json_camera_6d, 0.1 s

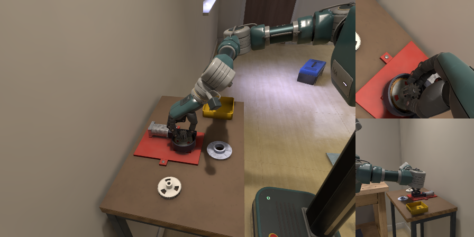R 19 49 678, 7 79 61, -100 3 7, 20, tips 15 29 124, 24 63 125, 6 64 125, -10 41 65, -21 39 59. Base. Camera 521, -6 -79 -61
{"arm": {"position": [0.019, 0.049, 0.678], "rotation": [-0.034, 0.611, -0.791, -0.997, 0.035, 0.070], "gripper": 0.020, "thumb": [0.015, 0.029, 0.124], "index": [0.024, 0.063, 0.125], "middle": [0.006, 0.064, 0.125], "ring": [-0.010, 0.041, 0.065], "little": [-0.021, 0.039, 0.059]}, "base": [0.000, 0.000, 0.000]}

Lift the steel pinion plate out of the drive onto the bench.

{"arm": {"position": [0.018, 0.039, 0.670], "rotation": [-0.034, 0.611, -0.791, -0.997, 0.033, 0.069], "gripper": 0.004, "thumb": [0.017, 0.049, 0.117], "index": [0.022, 0.053, 0.122], "middle": [0.006, 0.055, 0.121], "ring": [-0.010, 0.041, 0.062], "little": [-0.020, 0.040, 0.056]}, "base": [0.000, 0.000, 0.000]}
